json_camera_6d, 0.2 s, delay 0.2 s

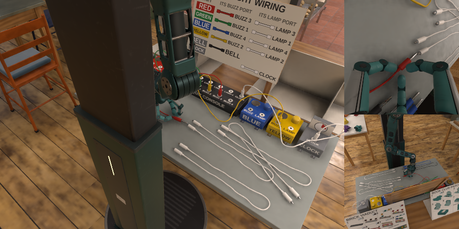R 11 10 1081, 47 79 39, -9 48 -88, 23, tips 0 -20 137, 17 10 136, -17 10 136. Base. Camera 781, 1 -71 -70
{"arm": {"position": [0.011, 0.010, 1.081], "rotation": [0.878, -0.379, -0.292, -0.086, 0.476, -0.875], "gripper": 0.023, "thumb": [0.000, -0.020, 0.137], "index": [0.017, 0.010, 0.136], "middle": [-0.017, 0.010, 0.136]}, "base": [0.000, 0.000, 0.000]}

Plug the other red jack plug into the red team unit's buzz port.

{"arm": {"position": [0.012, 0.015, 1.085], "rotation": [0.879, -0.377, -0.292, -0.085, 0.477, -0.875], "gripper": 0.023, "thumb": [0.000, -0.021, 0.136], "index": [0.017, 0.010, 0.136], "middle": [-0.018, 0.010, 0.136]}, "base": [0.000, 0.000, 0.000]}
